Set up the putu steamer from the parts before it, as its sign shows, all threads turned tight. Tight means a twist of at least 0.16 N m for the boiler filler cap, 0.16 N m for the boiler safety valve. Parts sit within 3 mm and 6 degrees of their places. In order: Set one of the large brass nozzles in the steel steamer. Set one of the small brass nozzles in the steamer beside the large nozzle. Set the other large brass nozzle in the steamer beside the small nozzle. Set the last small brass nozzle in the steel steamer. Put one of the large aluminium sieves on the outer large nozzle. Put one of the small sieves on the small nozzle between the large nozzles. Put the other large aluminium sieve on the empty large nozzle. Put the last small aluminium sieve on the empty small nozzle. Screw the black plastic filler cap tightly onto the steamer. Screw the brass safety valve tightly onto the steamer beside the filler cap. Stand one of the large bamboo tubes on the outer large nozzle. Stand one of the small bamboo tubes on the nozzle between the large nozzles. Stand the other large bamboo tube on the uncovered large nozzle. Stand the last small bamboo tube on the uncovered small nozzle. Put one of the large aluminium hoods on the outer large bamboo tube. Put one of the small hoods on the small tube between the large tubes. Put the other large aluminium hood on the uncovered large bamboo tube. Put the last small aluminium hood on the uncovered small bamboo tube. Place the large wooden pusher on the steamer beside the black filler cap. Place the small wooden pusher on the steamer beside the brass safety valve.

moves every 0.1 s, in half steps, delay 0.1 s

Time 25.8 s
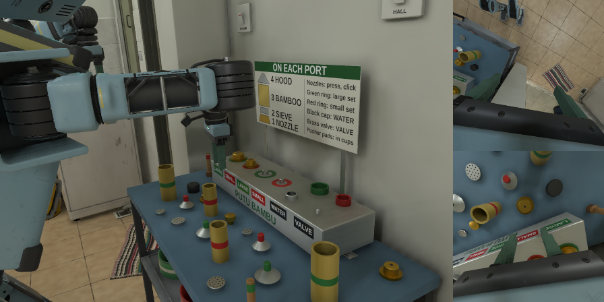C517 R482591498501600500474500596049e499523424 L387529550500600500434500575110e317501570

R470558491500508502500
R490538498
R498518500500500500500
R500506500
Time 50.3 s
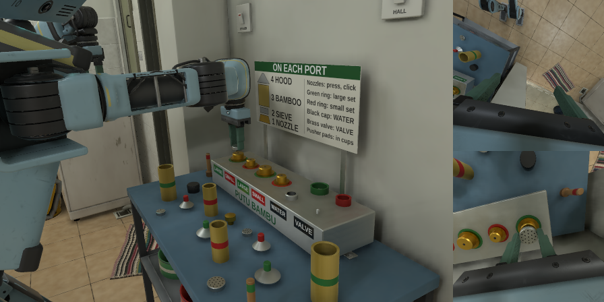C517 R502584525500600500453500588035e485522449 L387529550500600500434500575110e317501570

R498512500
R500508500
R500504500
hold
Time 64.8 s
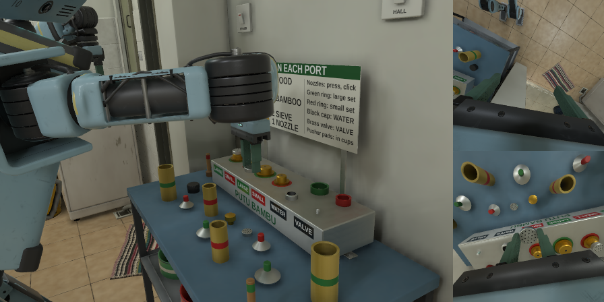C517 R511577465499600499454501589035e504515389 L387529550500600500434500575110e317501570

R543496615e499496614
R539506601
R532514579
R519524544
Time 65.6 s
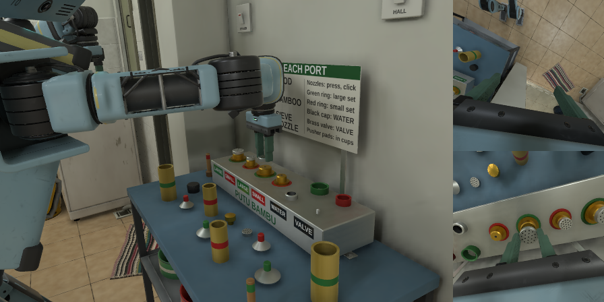C517 R520582489500600500454500589035e502518414 L387529550500600500434500575110e317501570

hold
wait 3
R500510500
R498520500
R498522500
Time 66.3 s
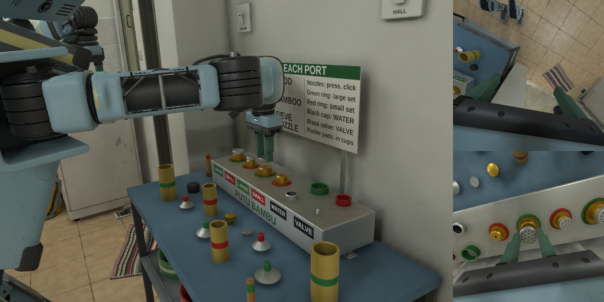C517 R520582489500600500454500589035e502518414 L387529550500600500434500575110e317501570

R500518500
R500512498
R500508500
R500504500
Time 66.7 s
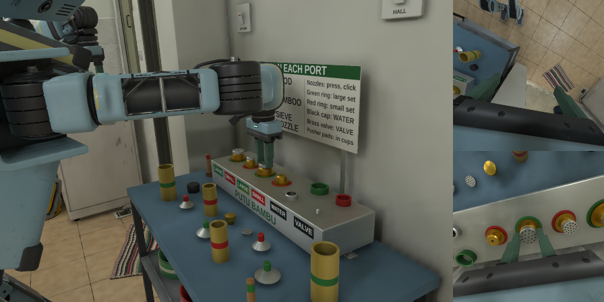C517 R520586489500600500454500589035e502520415 L387529550500600500434500575110e317501570

hold
hold
R500502500502500500516
hold
hold
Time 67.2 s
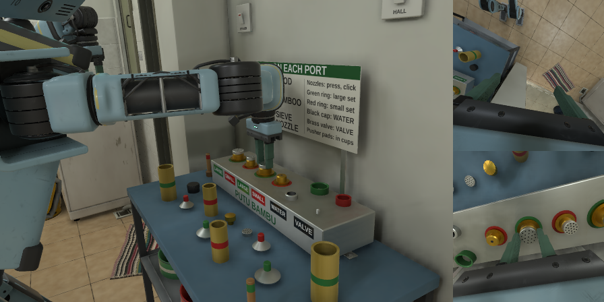C517 R520587489500600500454500589046e502521414 L387529550500600500434500575110e317501570

hold
R500492500
R500478498
R494468484
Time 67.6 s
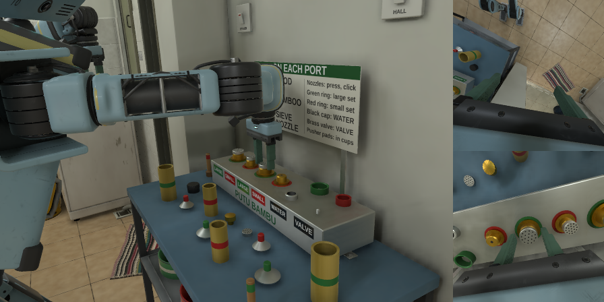C517 R520586489500600500454500589051e502520414 L387529550500600500434500575110e317501570

R485466460
R476478431498500500492
R468496407
R461518393e503500392
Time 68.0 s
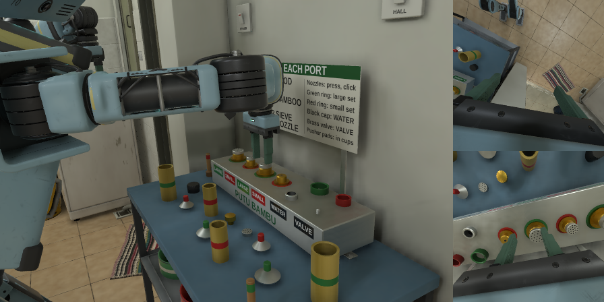C517 R516580478501600500453500588043e504517399 L387529550500600500434500575110e317501570

R459530391e495504390
R459542393e487512394
R461552401
R468570415
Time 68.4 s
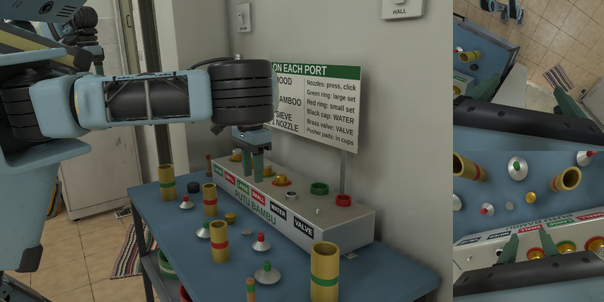C517 R507587455501600500453500589043e502519377 L387529550500600500434500575110e317501570

R478580441
R487574464
R496554486
R500532498
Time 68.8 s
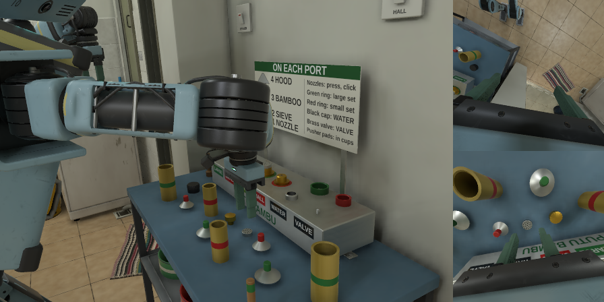C517 R503602444500600500454500589043e500525370 L387529550500600500434500575110e317501570

hold
R500502500
hold
hold
hold
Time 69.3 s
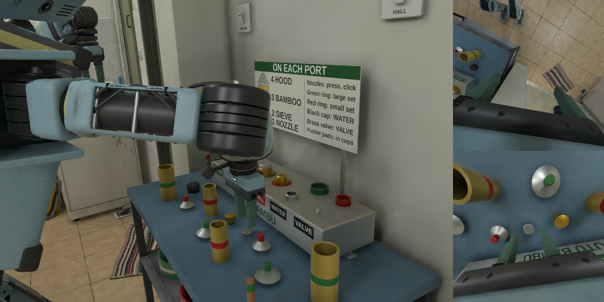C517 R503605444500600500454500589043e500525371 L387529550500600500434500575110e317501570

R500516500
R500530500
R500534500
R500528500
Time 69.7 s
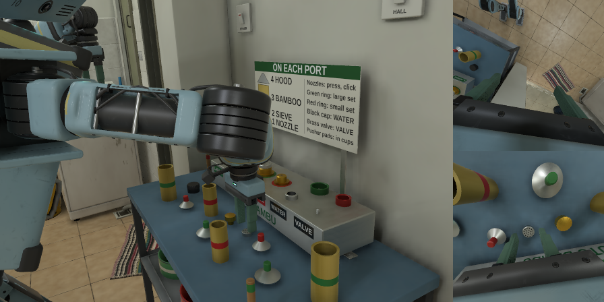C517 R503610444500600500454500589043e500527372 L387529550500600500434500575110e317501570

R500520500
R500514500
hold
hold
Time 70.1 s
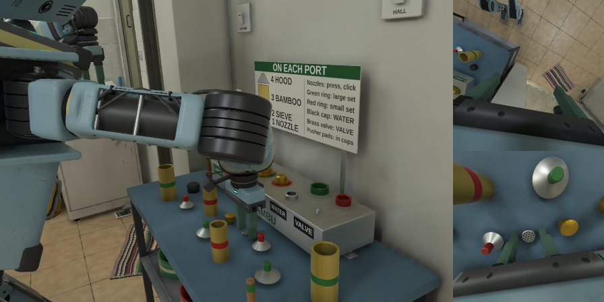C517 R503613444500600500454500589043e500529372 L387529550500600500434500575110e317501570

R500500500500500500460
R500500500500500500460
R500500500500500500466
hold
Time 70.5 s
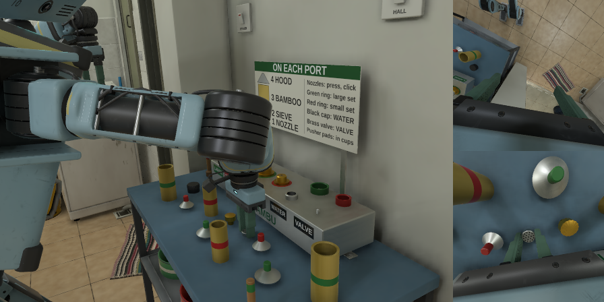C517 R503613444500600500454500589025e500529372 L387529550500600500434500575110e317501570

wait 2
R500482500e502484498
R502458502
R510424512
R523400525
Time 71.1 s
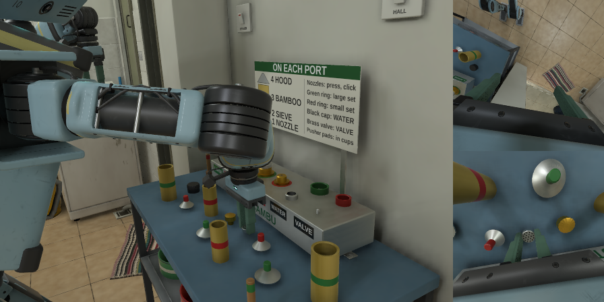C517 R504607444500600500454500589025e500525372 L387529550500600500434500575110e317501570

R543394545
R560404564
R572422578
R580440586e514476594
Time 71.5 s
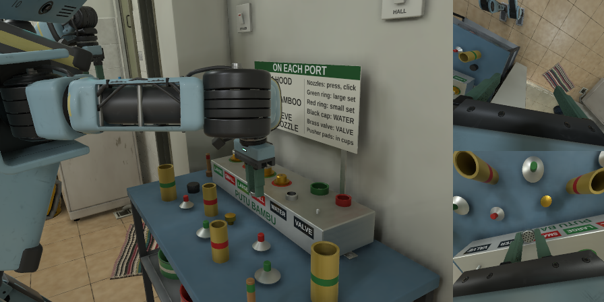C517 R514586455500600500453500589025e503518382 L387529550500600500434500575110e317501570

R572460578e508480588
R558478563
R535506535
R516522514
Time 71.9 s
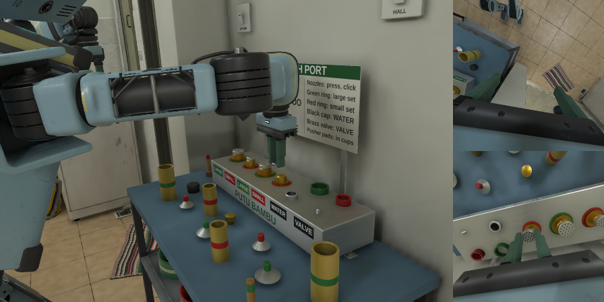C517 R527578469500600500453500589025e504516396 L387530550500600500434500575110e317501570

R504520502
R500508500
hold
hold
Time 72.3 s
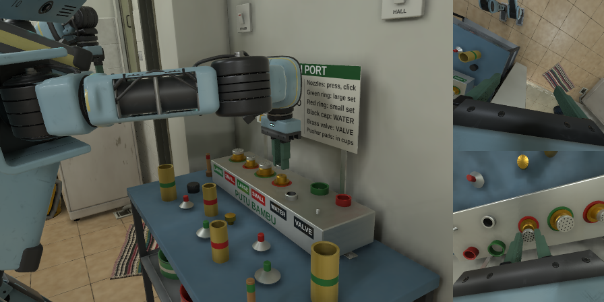C517 R529581471500600500453500588025e504517399 L387529550500600500434500575110e317501570

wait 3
R502510500
R502520500502502500500
R500524500
R500518498500500500500
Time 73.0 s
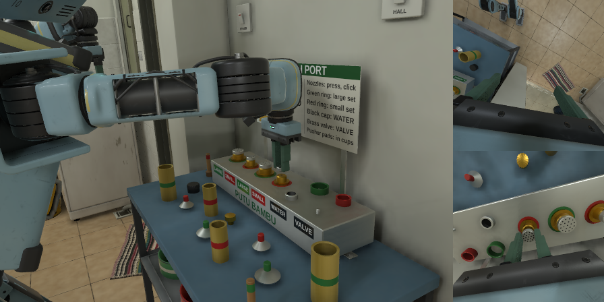C517 R529584471500600500454500589025e504519398 L387529550500600500434500575110e317501570

R500512500
R500508500
hold
R500502500
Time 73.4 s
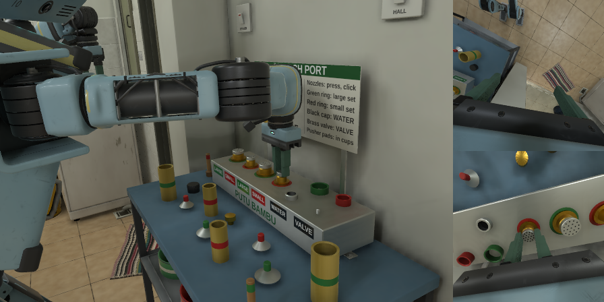C517 R529587471500600500454500589025e504520399 L387529550500600500434500575110e317501570

hold
hold
R500502500500500500516
hold
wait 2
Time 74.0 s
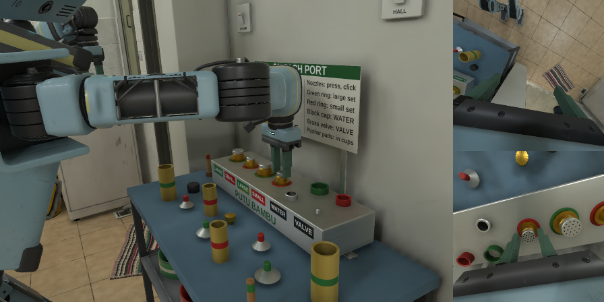C517 R529587471500600500454500589041e504520399 L387529550500600500434500575110e317501570

R498490500
R496474502
R478464515
R449466535
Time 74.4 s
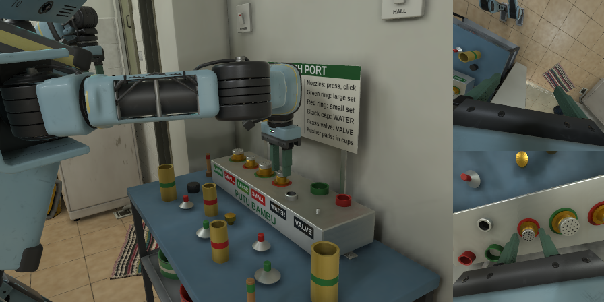C517 R528583472500600500454500589041e504518399 L387529550500600500434500575110e317501570

R421482554500500500515
R404504569e495492550
R394520575
R392528575
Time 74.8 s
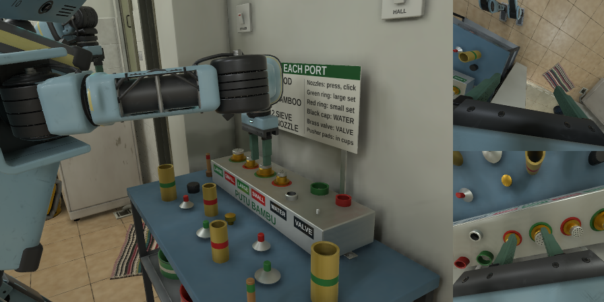C517 R513581482500600500454500589056e504517405 L387529550500600500434500575110e317501570

R390534573
R392534573
R392532573
R392534573e464516591
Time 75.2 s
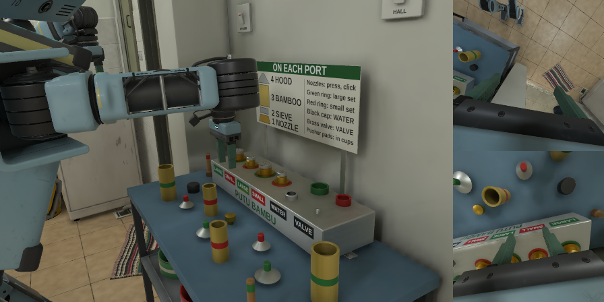C517 R487588499500600500454500589056e499521426 L387529550500600500434500575110e317501570

R400538569
R412540560
R437542542
R469538521
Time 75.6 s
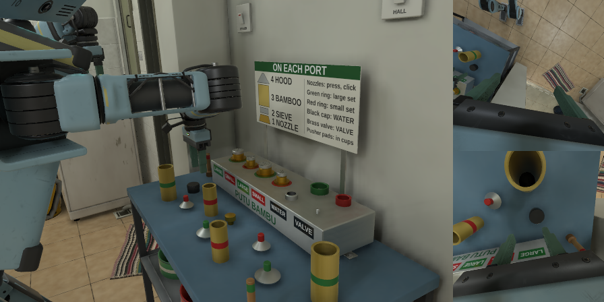C517 R466596513500600500454500589056e490526442 L387529550500600500434500575110e317501570

R490528506
R498512502
hold
hold
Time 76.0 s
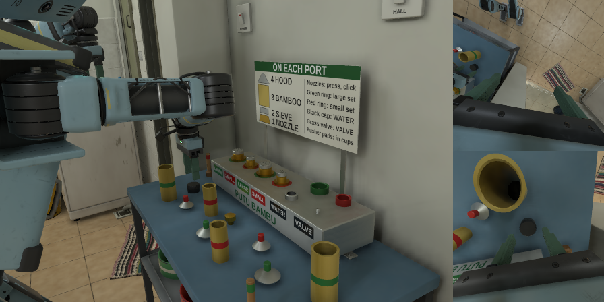C517 R464601515500600500454500589056e489528444 L387529550500600500434500575110e317501570

hold
hold
R500522498
R500544498
R500550500
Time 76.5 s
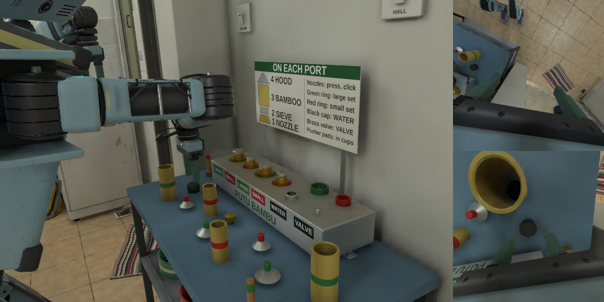C517 R464606514500600500454500589056e489531444 L387529550500600500434500575110e317501570

R502538500
R500528500
R500518500
hold
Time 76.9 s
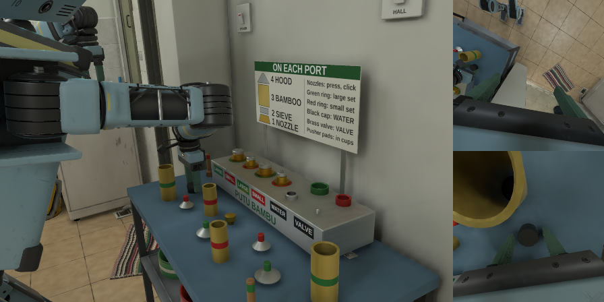C517 R464612514500600500454500589056e488534444 L387529550500600500434500575110e317501570

hold
R500500500500498500460
R500500500500500500460
R500500500500500500460
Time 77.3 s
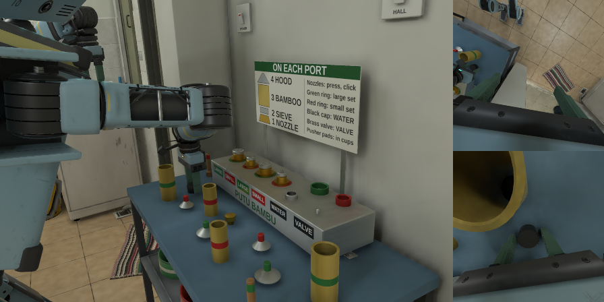C517 R464613514500600500454500589040e488534444 L387529550500600500434500575110e317501570

R500500500500500500460
hold
hold
R500484500
R504464496
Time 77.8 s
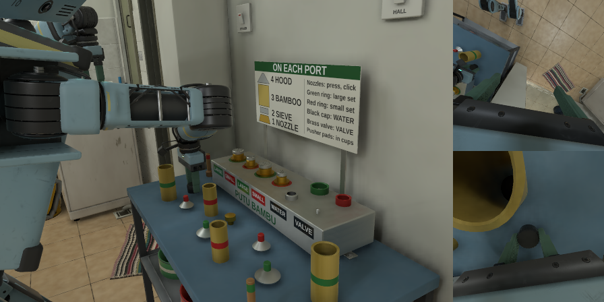C517 R464611514500600500454500589039e488534444 L387529550500600500434500575110e317501570

R518438484500496500500
R533422465500492500500
R557426445500488500500
R574442426498484500500
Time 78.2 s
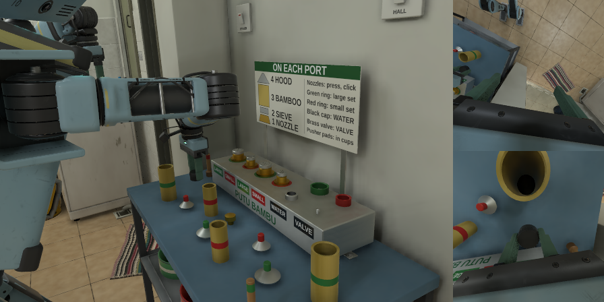C517 R471597507500600501449499586039e495525435 L387529550500600500434500575110e317501570

R584458416498482500500e542466407
R586468414498480500500e535470401
R588474412498480500500e527480399
R590476412498480500500e519486401
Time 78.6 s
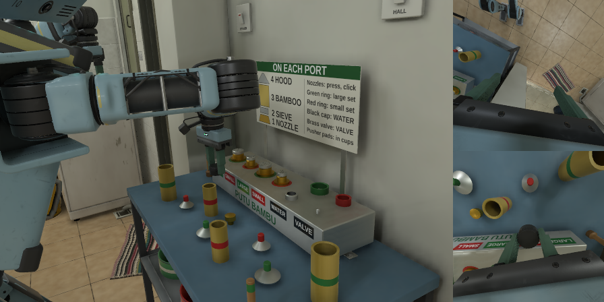C517 R487590491500600500439500579039e501520419 L387530550500600500434500575110e317501570

R590476412500480500500e513486402
R588478412500480500500e508488406
R586476412498480500500e502494414
R588474412498482500500e496492420
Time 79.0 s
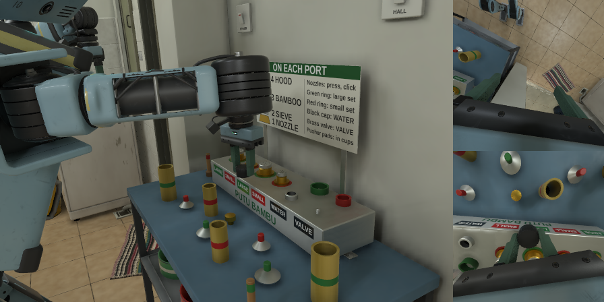C517 R506585472500600501427500569039e504517398 L387530550500600500434500575110e317501570

R590478410500482500500e492492424
R588482414500480500500
R574494424498482500500
R558504440498486500500
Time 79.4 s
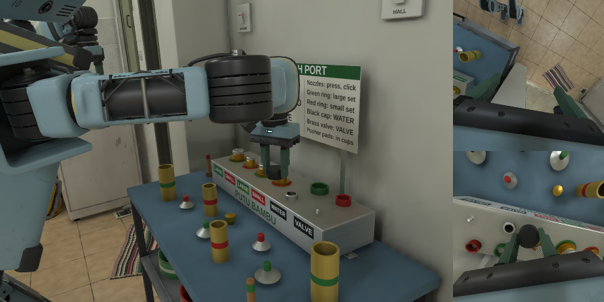C517 R527580452500600500418499557039e502516379 L387529550500600500434500575110e317501570

R535516465
R516522488
R504518498500498498500
hold
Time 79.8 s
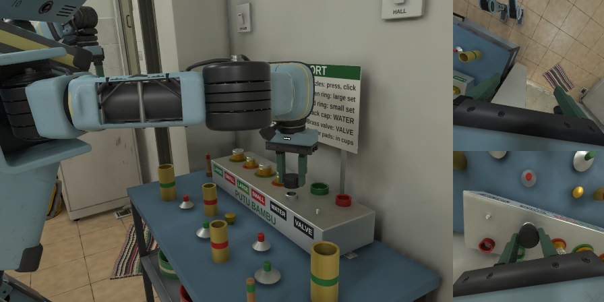C517 R532584447500600500416500554039e502518377 L387529550500600500434500575110e317501570

R498500500500500500500
hold
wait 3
R500508500
R500516500
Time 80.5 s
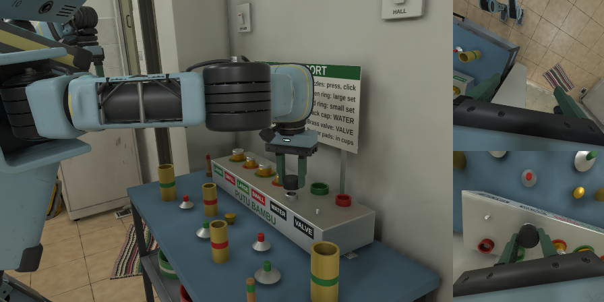C517 R532584447500600500416500554039e502518377 L387529550500600500434500575110e317501570

R500520500
R500518500
R500516500
R500512500
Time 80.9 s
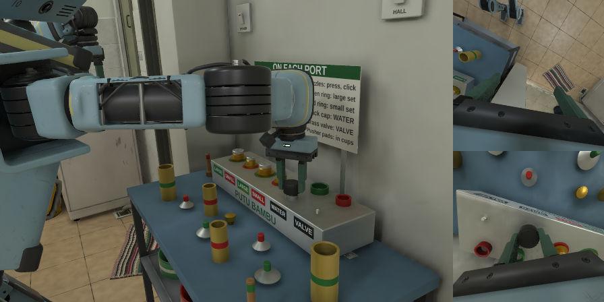C517 R532588447500600500416500554039e502520377 L387529550500600500434500575110e317501570

hold
R500502500
hold
hold
R500502500500546500500
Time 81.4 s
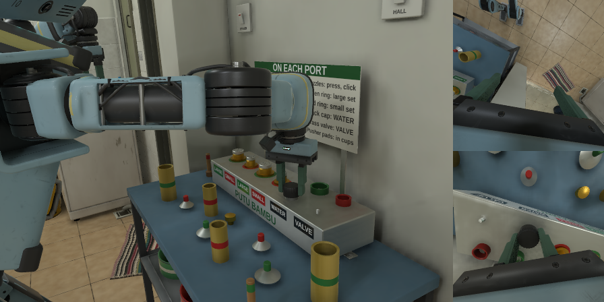C517 R532589447500600500416500554039e502520377 L387529550500600500434500575110e317501570

R500502500500592500500e500494500
R500502500500610500500
R500502500500612500500
R500502500500612498500
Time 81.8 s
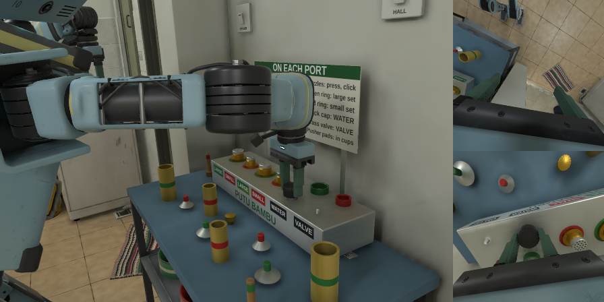C517 R532589447500600500474500597039e502520377 L387529550500600500434500575110e317501570

R500502500500612498500e500498500
R500502500500612500500
R500502500500612498500
R500502500500614498500
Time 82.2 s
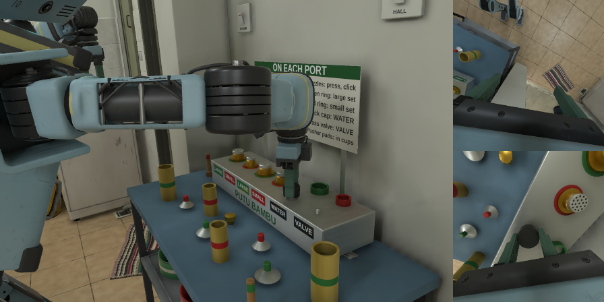C517 R532589447500600500554500584039e502520377 L387529550500600500434500575110e317501570

R500502500500614500500e500496500
R500502500500612498500
R500502500500612498500
R500502500500612498500
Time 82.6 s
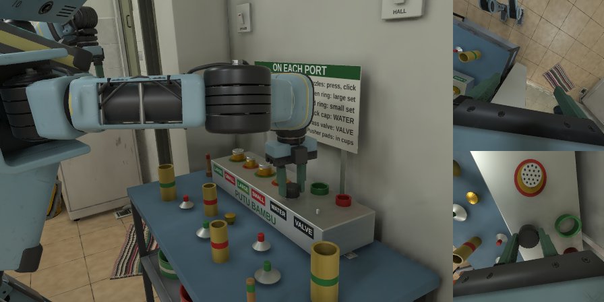C517 R532589447500600500599500516039e502520377 L387529550500600500434500575110e317501570

R500502500500612498500e500496500
R500502500500612498500
R500502500500612498500
R500502502500612498500
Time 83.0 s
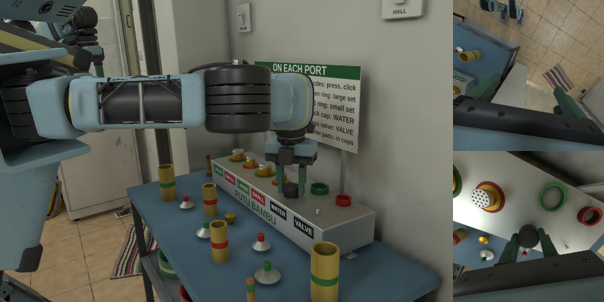C517 R531590447499600500579501438039e502519377 L387529550500600500434500575110e317501570

R500502502500614498500e500496502
R500502502500614498500
R500502502500612500500
R500502502500612500500
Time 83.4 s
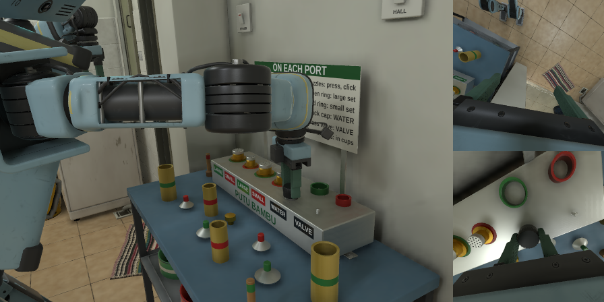C517 R531590447500600501507501400039e502519377 L387529550500600500434500575110e317501570

R500502502500612500500e500496500
R502502500500612500500
R502502500500612500500
R502502500500612500500
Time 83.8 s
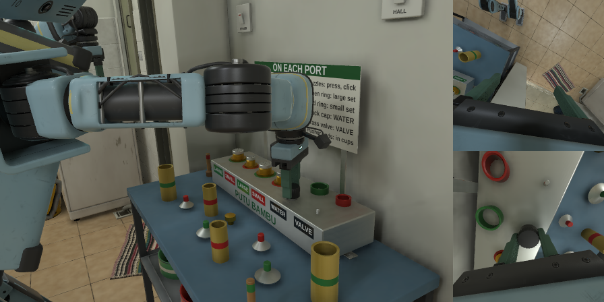C517 R531590447500600501431500428039e502519377 L387529550500600500434500575110e317501570

R502502500500612500500
R502502500500614500500e502496506
R502502500500606500500
R500502500500566500500
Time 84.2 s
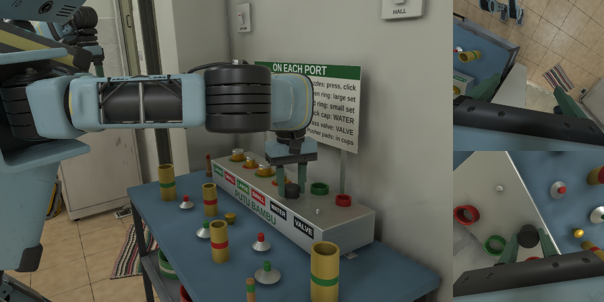C517 R532590448500600500400500501039e502519377 L387529550500600500434500575110e317501570

R500502500500524500500
hold
hold
R500502500500500500514
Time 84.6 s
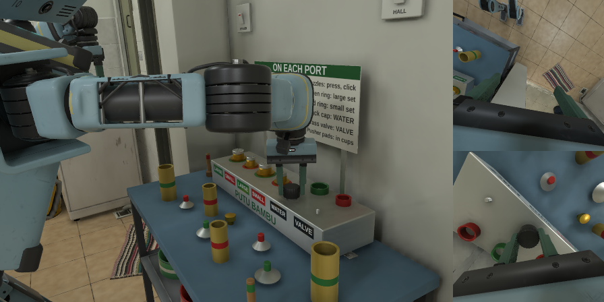C517 R532590448500600500401500511039e502519377 L387529550500600500434500575110e317501570

hold
hold
hold
R500500500500492500500
